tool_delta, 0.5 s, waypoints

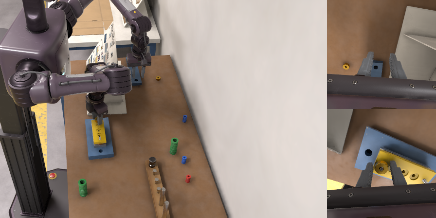R -191 1323 1243, 0 100 0, 63 0 -77, 35. L -18 1250 1488, 0 100 0, -98 0 -20, 32. Base. Camera 1401, 6 70 71, 100 -8 0

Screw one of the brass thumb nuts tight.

R500500500500500518465 L500500500500500500500 B500500500
